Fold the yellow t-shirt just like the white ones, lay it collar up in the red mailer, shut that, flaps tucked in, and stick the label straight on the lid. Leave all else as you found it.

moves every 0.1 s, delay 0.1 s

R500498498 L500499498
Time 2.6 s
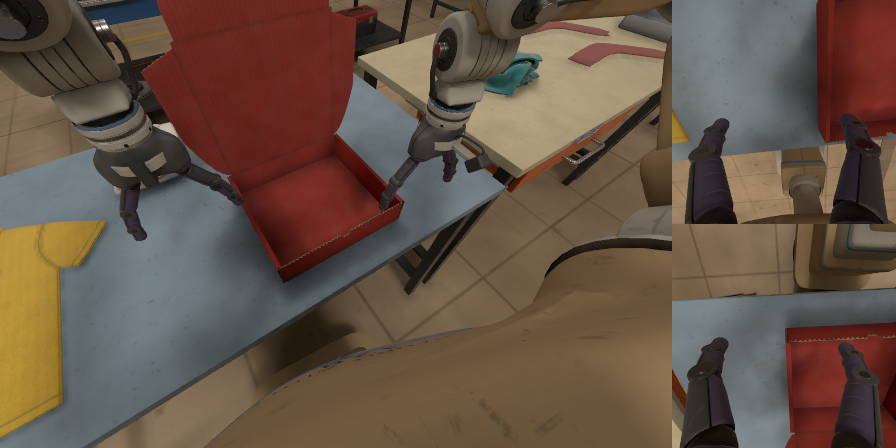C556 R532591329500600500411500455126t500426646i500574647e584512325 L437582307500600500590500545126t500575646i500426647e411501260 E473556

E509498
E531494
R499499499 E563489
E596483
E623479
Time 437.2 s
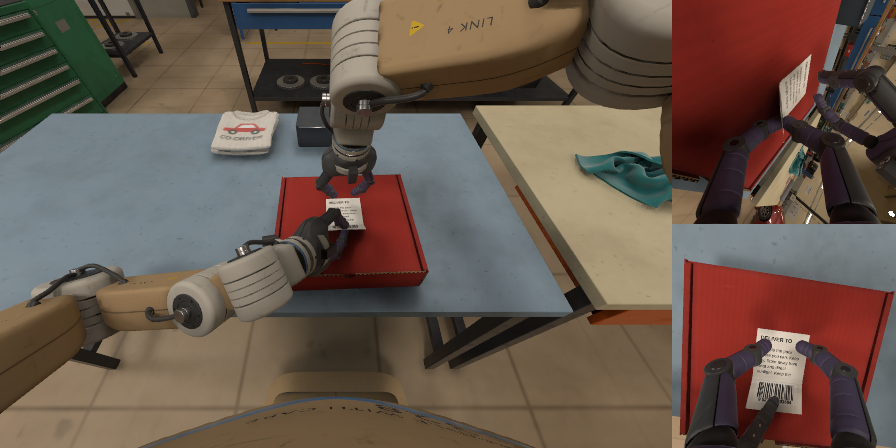C552 R499596344497596529599499514028t500477646i500522647e543509293 L498600322545553572498420560000t500505646i500493646e408588280 E500552

hold
hold
hold
R501501498
R501503499
R501504499
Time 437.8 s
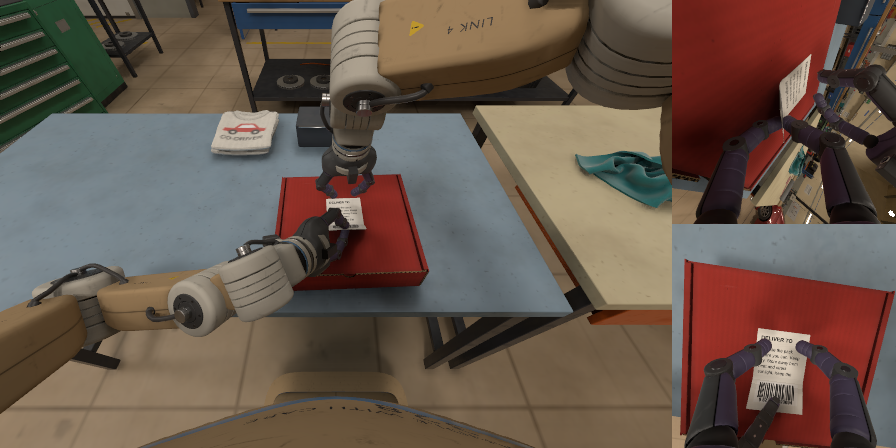C552 R499597344497596529599500514028t500477646i500522647e543510293 L498600322545553572498420560000t500505646i500493646e408589280 E500552

R501504499
R501505499
R501505499
R501504498
R501503498
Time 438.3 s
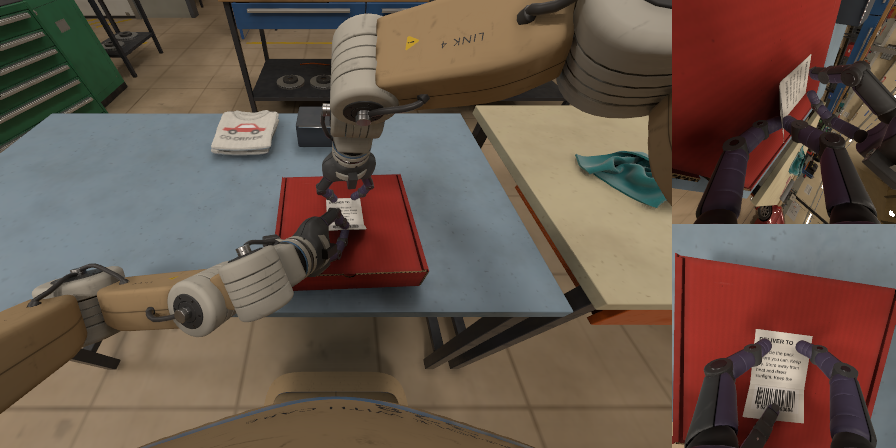C552 R499600344497596529599499514028t500477646i500522647e543512294 L498600322545553572498420560000t500505646i500493646e408589280 E500552

R501502499
R501502499
R500501499
R500501499
R501502499
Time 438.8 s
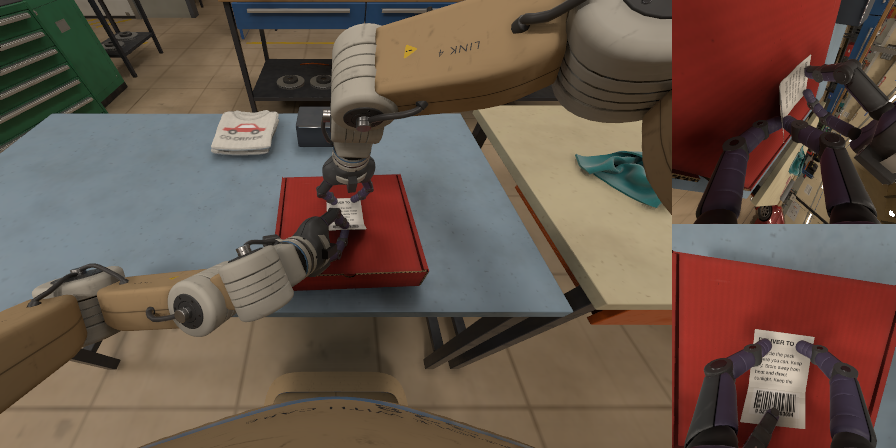C552 R499602344497596529599500514027t500478646i500522647e543513294 L498600322545553572498420560000t500505646i500492646e408589280 E500552

R501503499
hold
hold
Rt500499500 L501497499t500497499i500507497
L500496500t500499500i500501500
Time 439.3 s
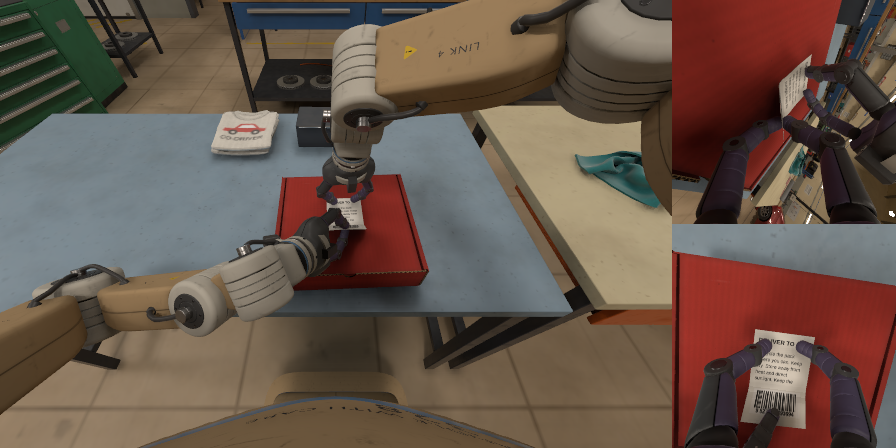C552 R499602344496596529599500514027t500478646i500522647e543513295 L498600322545553572498420560000t500505646i500492646e408589280 E500552

L501496500t500502500i500498500
Ri500501500 L501497500t500500499i500499500
L501497499t500502499i500498499
L500497498t500501500i500500499
L499497495t500510501i500492500
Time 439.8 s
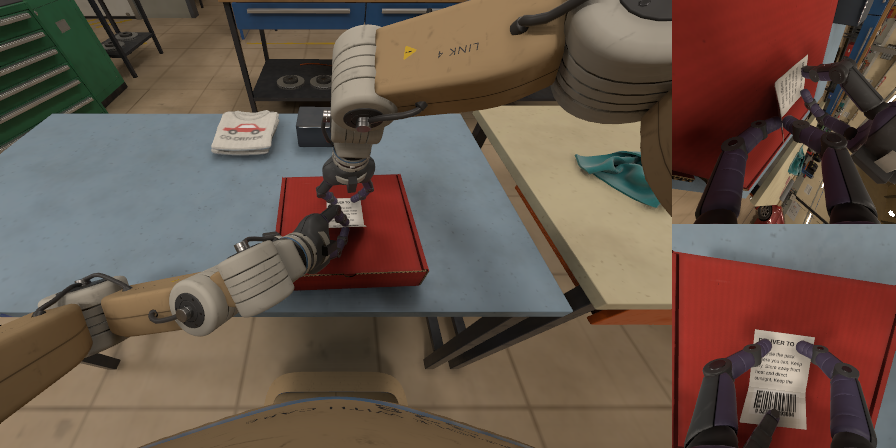C552 R499602344496596529599500514028t500478646i500522646e543513295 L498599323545553572498420560002t500507645i500488647e409591278 E500552

L499498493
Rt500503499i500495499 L498498491t500509500i500493499
Rt500507498i500490497 L497497489t500505500i500495498
Rt500508498i500489497 L497497487
L498497487t500503500i500496498
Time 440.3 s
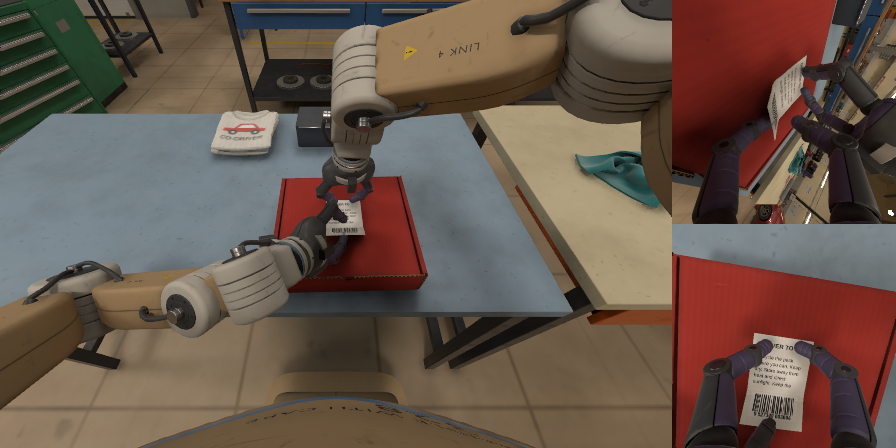C552 R499602344496596529599500514017t500482644i500516644e543513295 L497598320545553572498420560023t500518646i500478647e406585283 E500552

Rt500493503i500508503 L498497487
Rt500490504 L497497488500500501500t500504500i500497499
Rt500488504 L494496493501499502500
Rt500490503i500507502 L490495497502498502500t500505500i500495500
Rt500491502i500506501 L486495501503497502500
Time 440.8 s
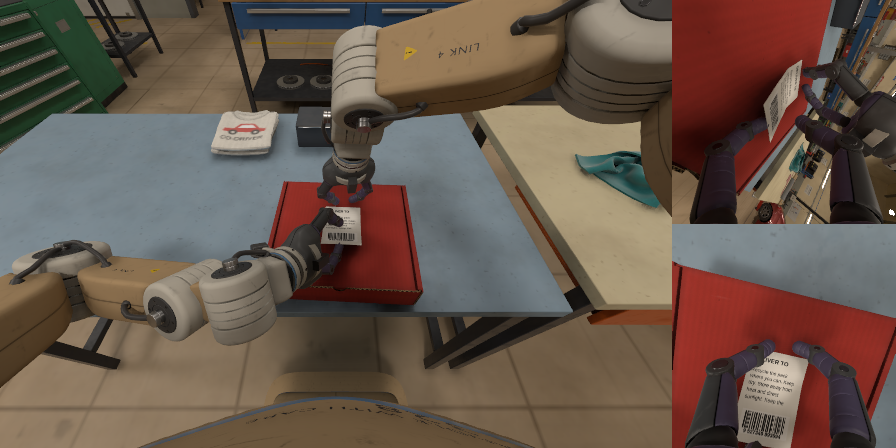C552 R499602344496596529599500514025t500478646i500520646e543513295 L493596316543552574498419558033t500523646i500473646e404579287 E500552

Ri500505501 L485495504503496502500t500505500i500494500e491485507
Ri500504501 L484495505503496503500
Rt500499500i500501500 L484495506503496503500t500505500i500495500
Rt500506498i500493498 L484494508503497502500
Rt500511497i500487496 L483494510503497502500t500505500i500495500
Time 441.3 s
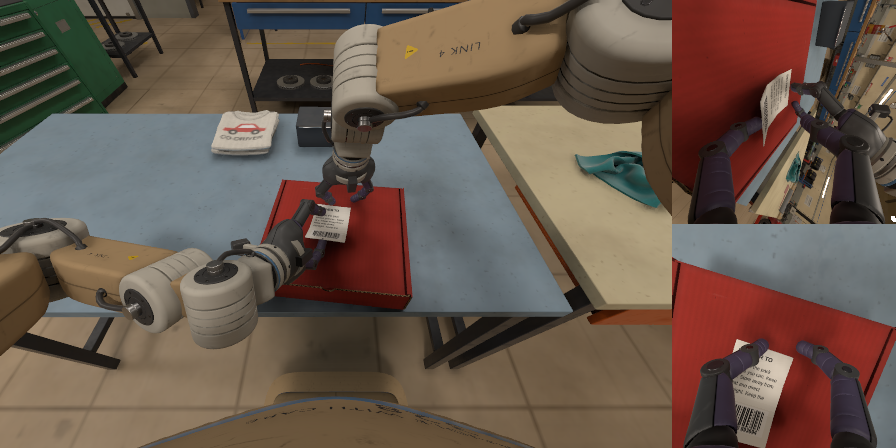C552 R499602344496596529599500514031t500474646i500522646e543513295 L484593320536549580498415553047t500530646i500466646e398572290 E500552

Rt500513496i500484495 L483494512504497502500i500496500
L484493514504496503500t500505500i500495500
Rt500495503i500510504 L484493515503496503500
Rt500491504i500514505 L485495515503497502500t500505500i500495500
Rt500489504 L485495517504497502500
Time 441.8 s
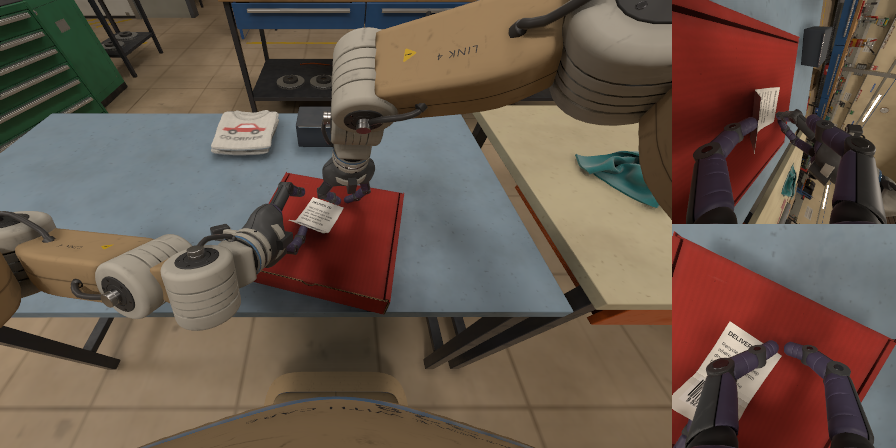C552 R499602344496596529599500513014t500482644i500513644e543513295 L476590327530546584498413548059t500535646i500459646e392568288 E500552

Rt500493503 L486495518504497503500t500503500
L489496517503497502500
L489497517503497502500i500502501
Rt500502500 L493496515503498502500i500505501
Rt500503500 L495497512i500505501
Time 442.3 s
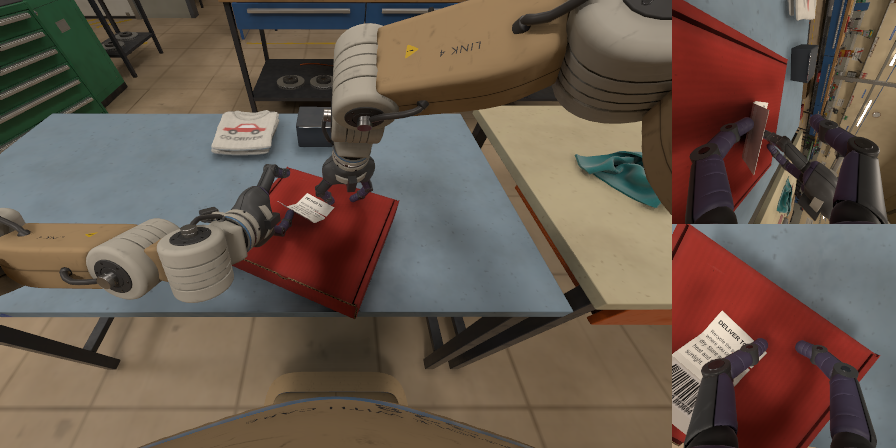C552 R499601344495596529599501513032t500473647i500521647e544513295 L469589337524542588498410543065t500539646i500457646e388565288 E500552

L498498506501499501500i500504500
Rt500504499i500501500
Rt500505499
Rt500506499 Li500501500
hold
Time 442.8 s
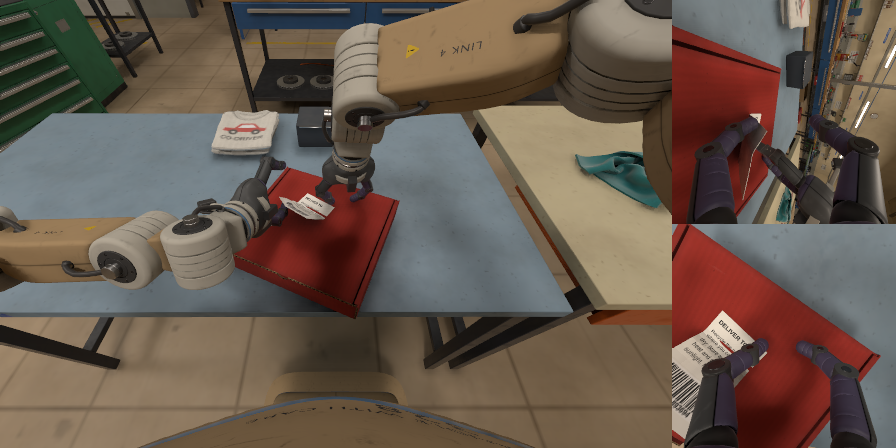C552 R499602344495596529599501514032t500474647i500522646e544513295 L468588340523541588499409542060t500539646i500461647e388565287 E500552

R503499498t500506498
R503495498t500506498
R502491498
R501489498t500499500
R501491498t500498501
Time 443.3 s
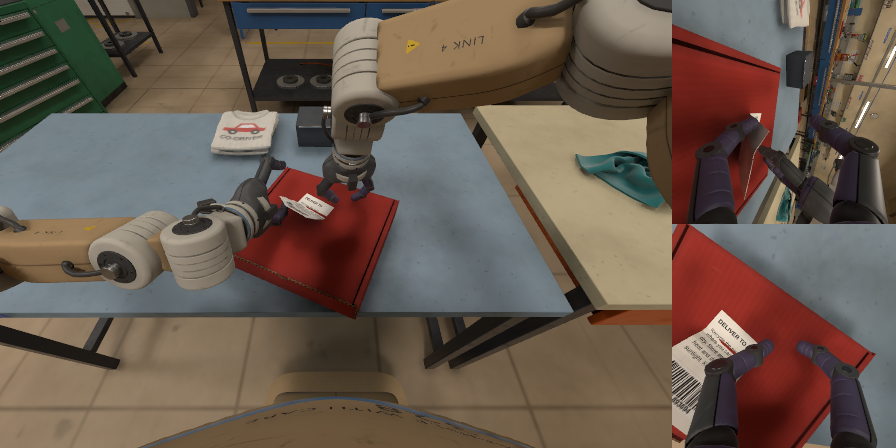C552 R499599344496596529599500514025t500480645i500522646e544511294 L468588339523541588499409542060t500539646i500462647e388565287 E500552

R501493498t500497501
R503496497
R504498495t500499500
R506498491
R508497488
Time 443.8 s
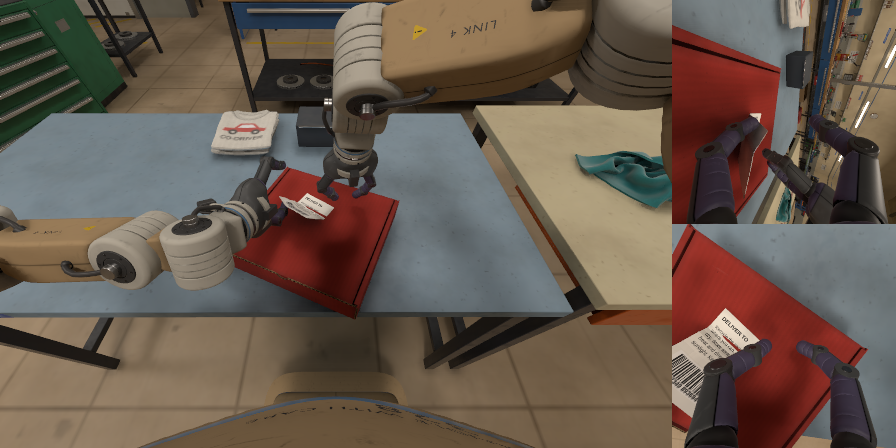C552 R500597342497596529599499514028t500477646i500522646e546509293 L468588339523541588499409542060t500539646i500462647e388565287 E500552

R509498487
R510499485
R509498485
R508498485
R506499485
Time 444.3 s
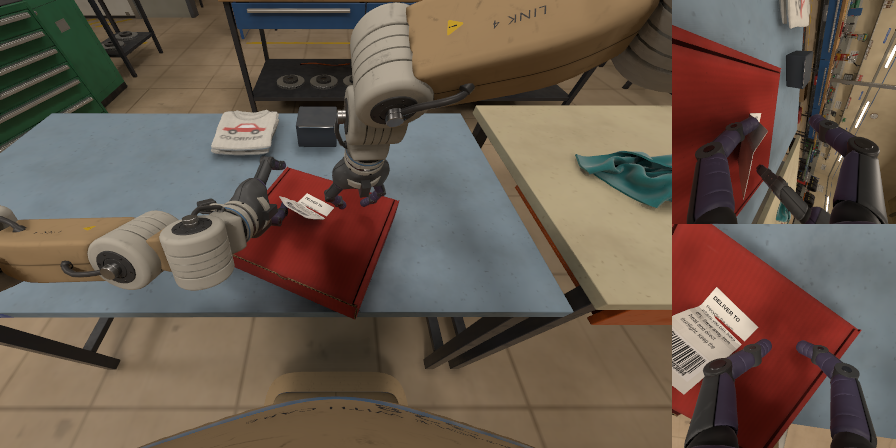C552 R504597335496596529599500514028t500477646i500522646e552506294 L468588339523541588499409542060t500539646i500462647e387565287 E500552

R505500484
R504500484
R504501485
R503502487
R502502490
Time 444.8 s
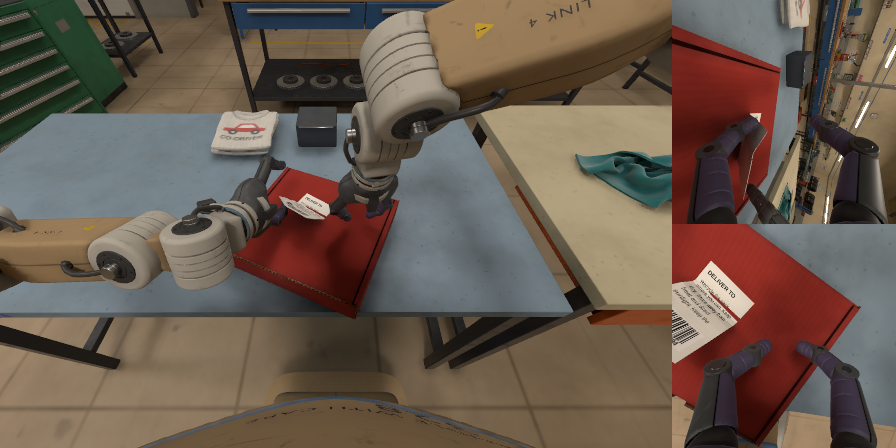C552 R506598327497596529599499514028t500477646i500522646e554505293 L468588339523541588499409542060t500539646i500462647e387565287 E500552

R501503494
R501504497
R501506499
R501507499
R501508499
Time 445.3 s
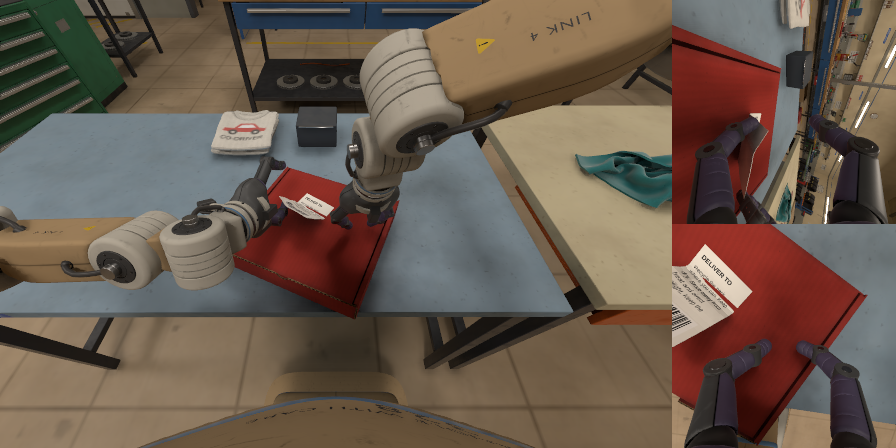C552 R506601326497596529599499514028t500477646i500522646e554506294 L468588339523541588499409542060t500539646i500462647e388565287 E500552

R501507499
R501505499
hold
Ri500499501
hold
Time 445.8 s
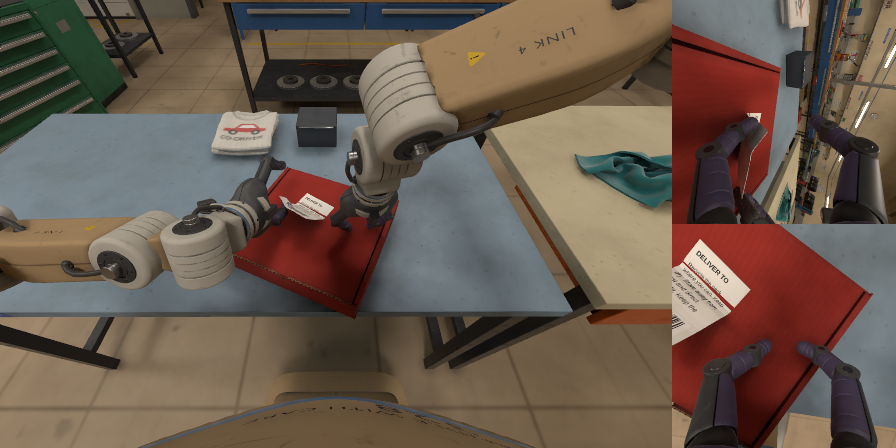C552 R506602326496596529599500514028t500478646i500523646e554507295 L468588340523541589499409542060t500539646i500462647e388565288 E500552

hold
Rt500500501 L501498498
Ri500499502 L501498497
L502497496
L502497496e501500501
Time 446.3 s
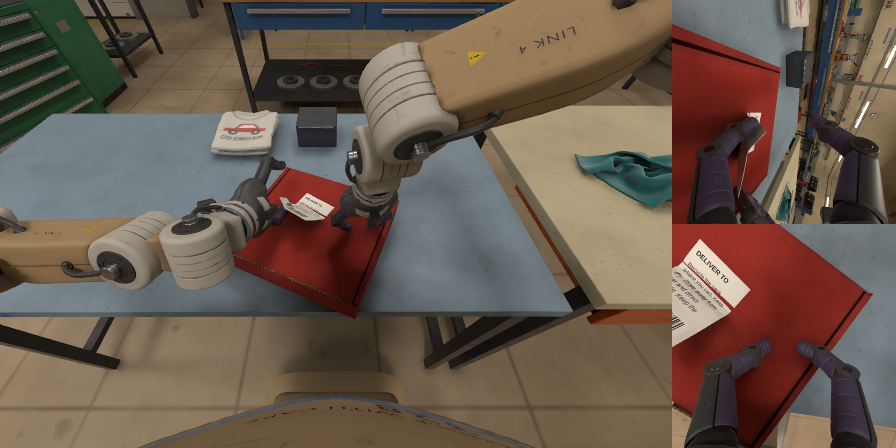C552 R506602326496596529599500514028t500478646i500522646e554507295 L468588339523541588499409542060t500539646i500462647e388565288 E500552

L502497496e501499501
L502497497
L502498497
L502498497
hold
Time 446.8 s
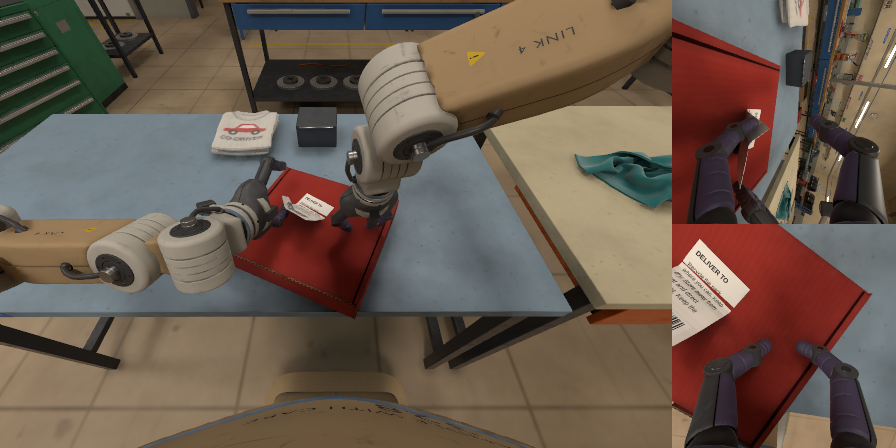C552 R506602326497596529599499513028t500477646i500522647e554507295 L469587338523541588499409542060t500539646i500462647e388565288 E500552

hold
hold
hold
hold
hold
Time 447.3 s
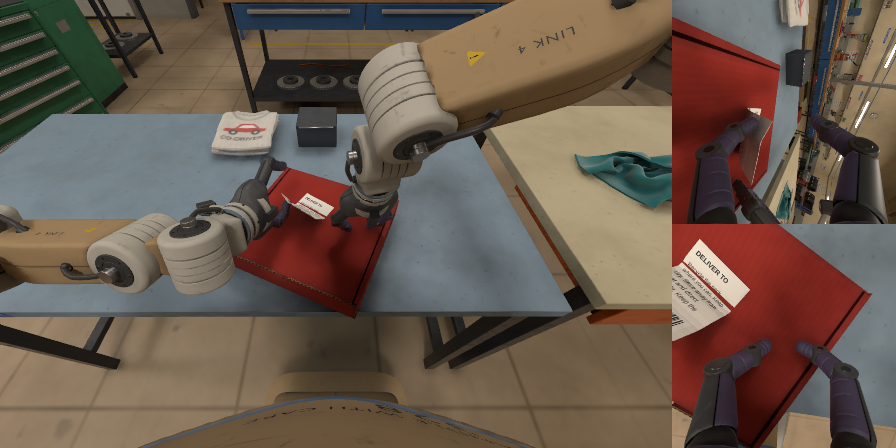C552 R506602326497596529599499513028t500477646i500522647e554507295 L469587338523541588499409542060t500539646i500462647e388565288 E500552

Ri500500501
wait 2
L501499499500501501500t500497500i500504500
L502500498500502502500t500494499i500509499
L502501497499502502500t500498500i500502500
L503501496499502503500t500494499i500508499
L503500496499503503500t500499500i500502500
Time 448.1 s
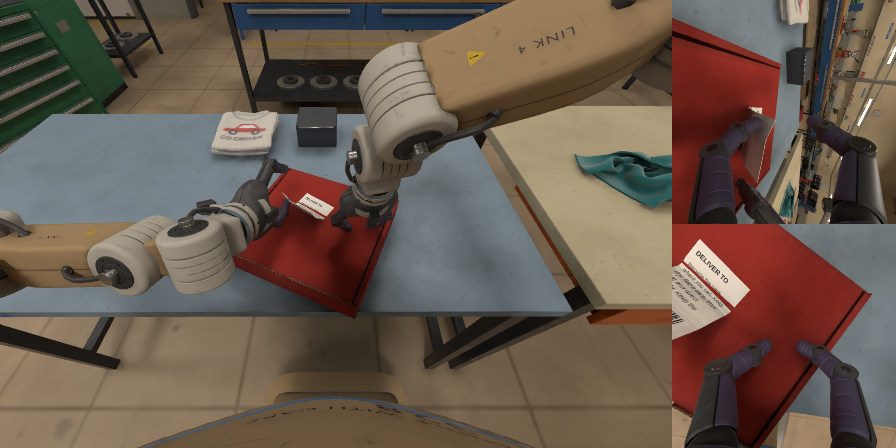C552 R506602326497596529599499513028t500477646i500522646e554507295 L469588337524542587502410543051t500535646i500467646e389569286 E500552

L504499496500503504500t500495500i500508499
L504500495500503504500t500499500i500501500
L504500496499503504500t500495500i500507499
L503500495499504504500t500500501i500500501
L503500495499504504500t500496500i500505500
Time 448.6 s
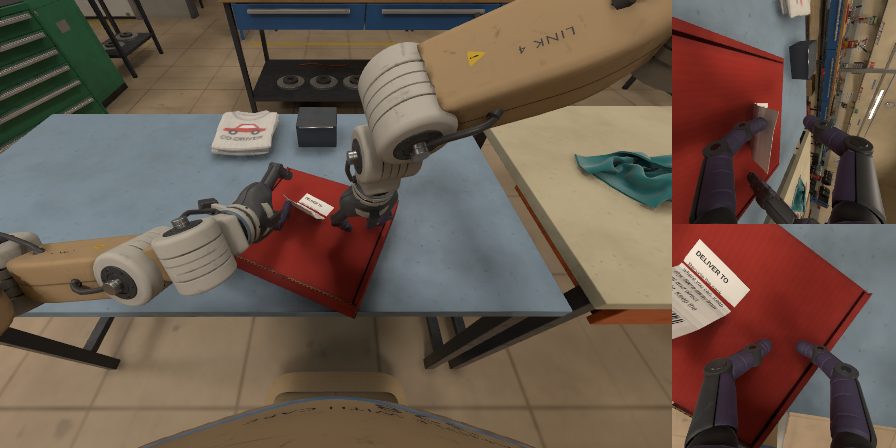C552 R506602326497596529599499513028t500477646i500522646e554507295 L471588335526546585512411545039t500529645i500474646e391577282 E500552

L504499496500503504500t500496500i500501501
L504500496500503504500t500496499i500504499
L503499496499503504500t500496500i500502500
L503500495499503504500t500498500i500504500
L503500495499503504500t500495499i500508498
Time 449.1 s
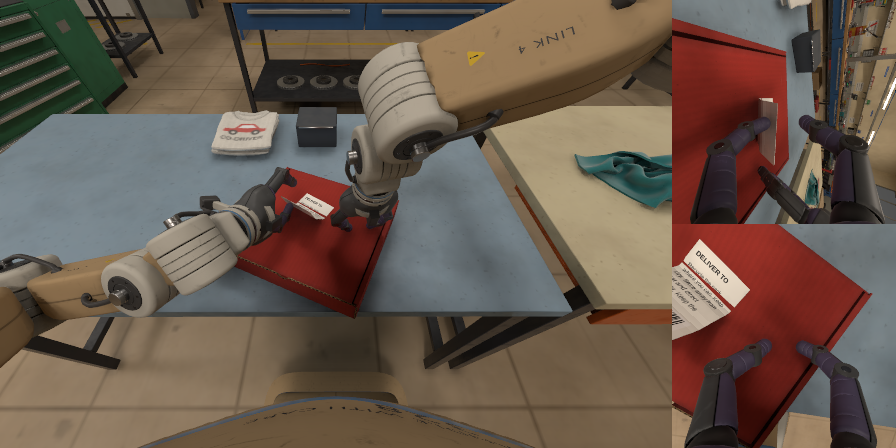C552 R506602326497596529599499513028t500477646i500522646e554507295 L472589333528550582521413545031t500525645i500477646e394583279 E500552

L502500495499503504500t500496501i500504501
L502500495500503503500
L502500497500503503500t500497501i500502502
L502501497499502503500t500499500i500502500
L502501496499501503500t500494498i500508497
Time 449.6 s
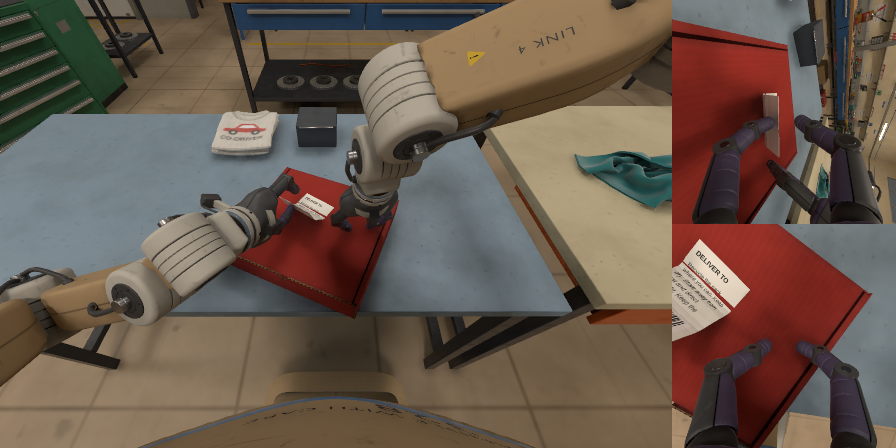C552 R506602326497596529599499513028t500478646i500522646e554507295 L473590331529553580529416545020t500519646i500482647e397587277 E500552

Lt500497499i500504498
Lt500494498i500509497
Lt500502501i500497502
Lt500498500i500502500
Lt500502501i500495502
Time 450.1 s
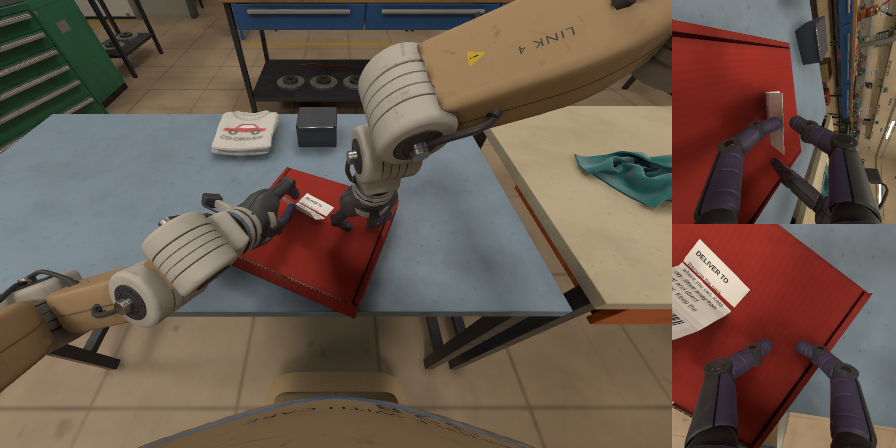C552 R506602326497596529599499514028t500477646i500522646e554507295 L473590330529554579531416545012t500516645i500487646e397587278 E500552

hold
Lt500500501i500501500
Rt500500499 L500501498t500496499i500507498
L500502498t500496500i500504500
Ri500501502 L500502498t500496500i500503501
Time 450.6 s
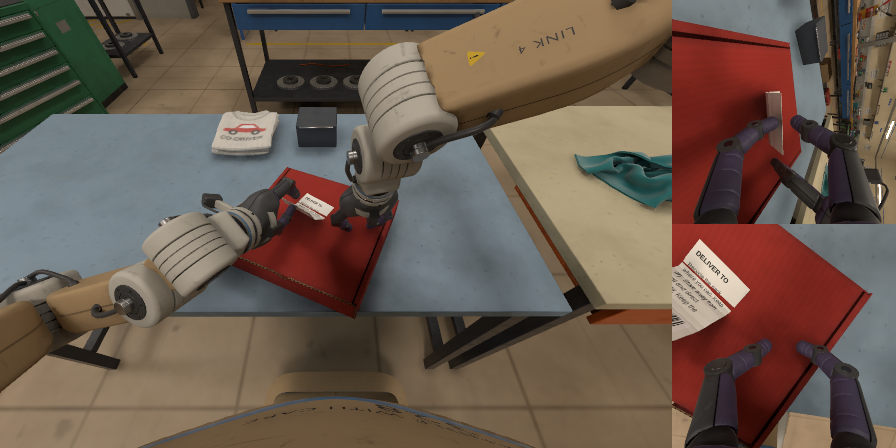C552 R506602326497596529599499513028t500477646i500522646e554507295 L473591330529554579531416545008t500514645i500489645e396587277 E500552

Ri500501502 L500502498t500497501i500502502
L500502498t500496501i500504501
Rt500501501 Lt500495500i500505500
Ri500502502 L501500498t500498499i500503498
Lt500494496i500509495
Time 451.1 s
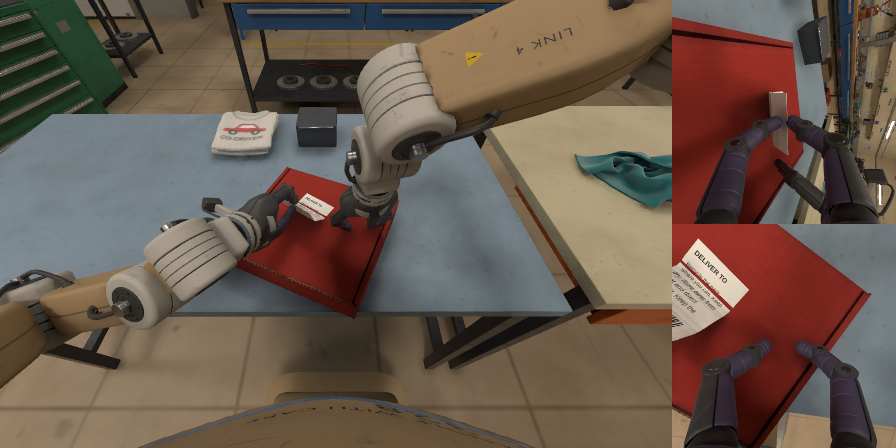C552 R506602326497596529599499513028t500477646i500521646e554507295 L473592330529554579531416545002t500510647i500491648e395586277 E500552

Lt500491495i500514493
Lt500490495i500515493
Lt500492496
hold
Lt500492496
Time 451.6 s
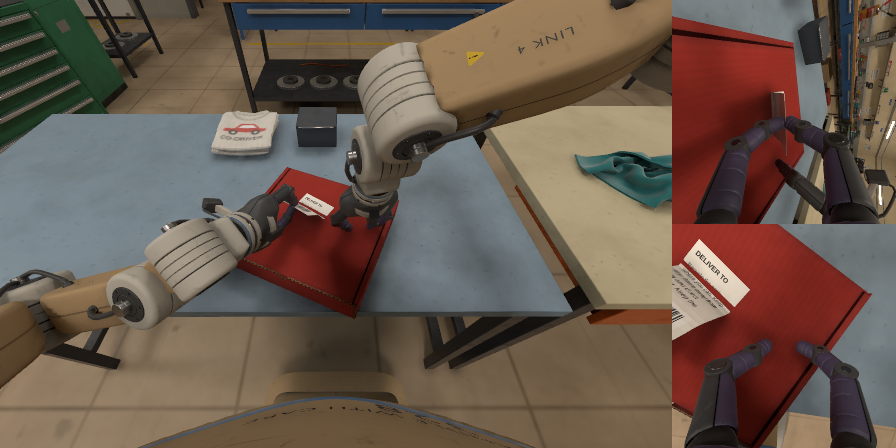C552 R506602326497596529599499513027t500478646i500522646e554507295 L473592330529554579531416545000t500508645i500495646e395586277 E500552

hold
Rt500499500i500502502 Li500512494
hold
hold
hold
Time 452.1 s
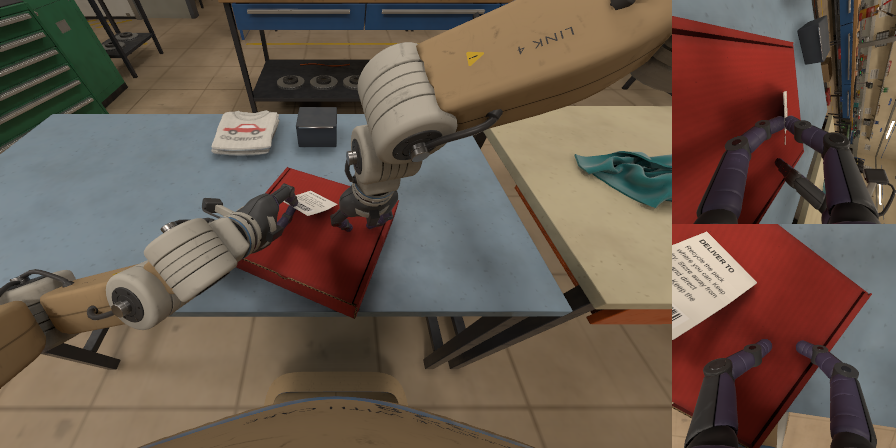C552 R506602326497596529599499513028t500477646i500522646e554507295 L473592329529554579531416545000t500507645i500495645e395586277 E500552

Rt500500501
hold
hold
L500498499501500499500
L500496498502500499500
L501495498502500499500
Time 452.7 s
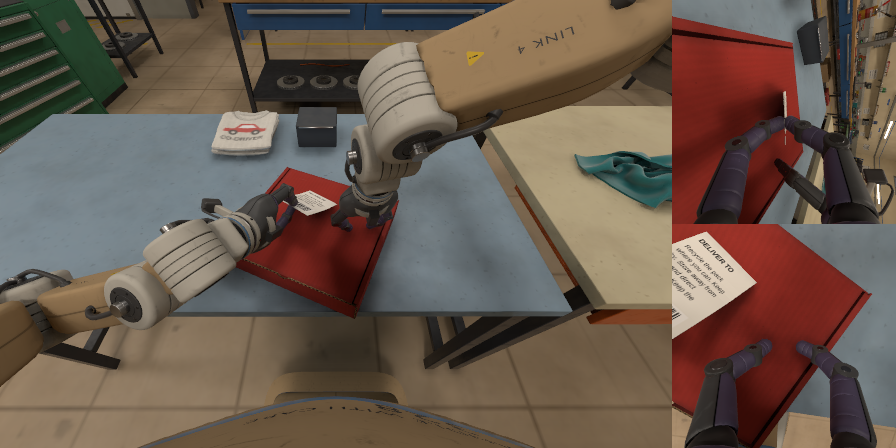C552 R506602326497596529599499513027t500478646i500522647e554507295 L473591329529552580530415544000t500507645i500495645e394585278 E500552

Rt500499500 L501495498502500499500
L501495498502500499500
Ri500503502 L501494498502500498500
L501495497503500498500
R501504499 L501496497503500498500
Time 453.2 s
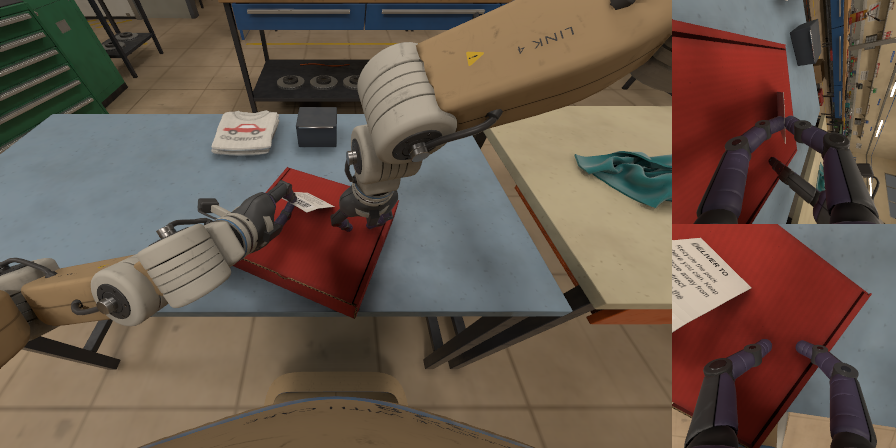C552 R506602326497596529599499513027t500478646i500522647e554507295 L473589329530548582528413540000t500507645i500495645e391580280 E500552

R502496498 L501497497502499498500e494483510
R503487498 L501499496502499499500e496483510
R503485498501497501500i500501500 L501499496502499499500
R502490497502494501500t500501500i500495499 L502500495502498499500
R501495498502491502500t500504499i500489497 L502501495502497499500
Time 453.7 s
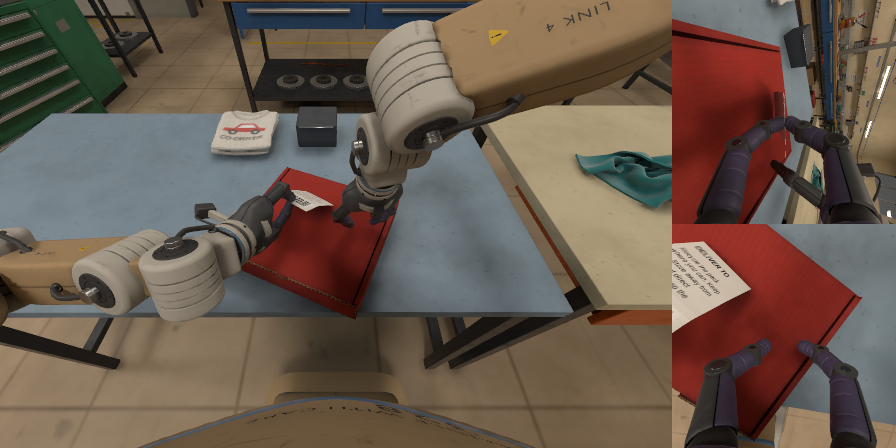C552 R507598325495595530598500518029t500477646i500523648e556504293 L473588328530543585524410537000t500507645i500495645e389570286 E500552

R501496499502489502500t500503500i500495499 L502500496502497499500
R502496500502487502500t500505499i500493497 L502501496502497499500
R502496499502487502500t500501500i500502500 L502501495502497499500
R502497499502486502500 L502500495502497499500
R502497499503486502500 L503500495502497499500
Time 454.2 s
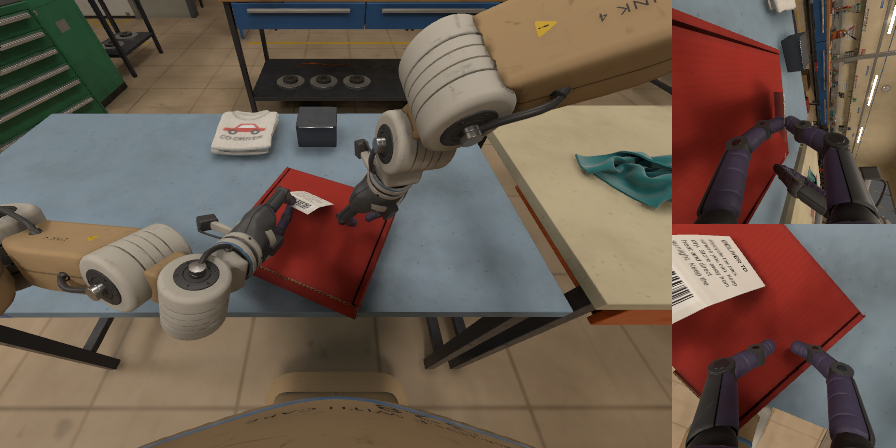C552 R507596325483594531590502543020t500481646i500518646e564503293 L473588326526537589519408533000t500507645i500495645e394566290 E500552

R501498499503486502500 L503501496502496499500
R501498499503485503500 L503500496502496499500
R501499499503485503500e517502500 L503500495502497499500
R501499499502485502500 L503500495502497499500
R500499500502485502500 L503500495502497499500
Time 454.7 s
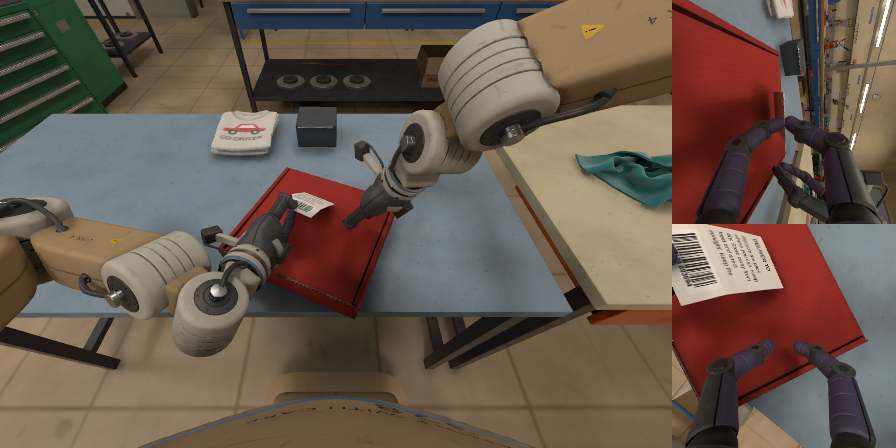C552 R507596326471591529575502566021t500481646i500519646e572504293 L474589324521533592515406531000t500507645i500495645e400567293 E500552

R499499501503485502500 L503501495502497499500
R498500501503486502500 L503501496502497499500
R497500501502487502500 L503500496502498499500
R495500502502488502500 L503501496502499499500
R495500502502488502500 L503502497502499499500
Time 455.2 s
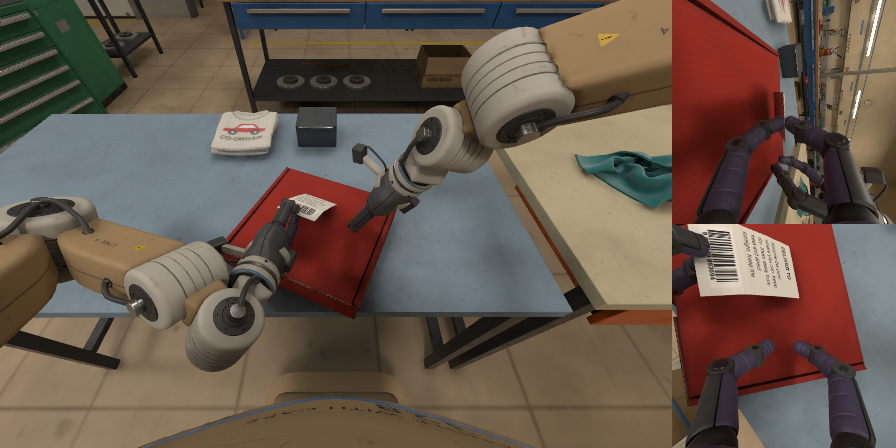C552 R505596327461589525556501583021t500481646i500519646e578507294 L476590322518529594512405527000t500507645i500495645e406568294 E500552

R495500502502489502500 L504504496502500499500
R495500502502490502500 L504504496
R496500501502491502500 L504504497501500500500
R496500501501493502500 L504504497
R498500500501496501500
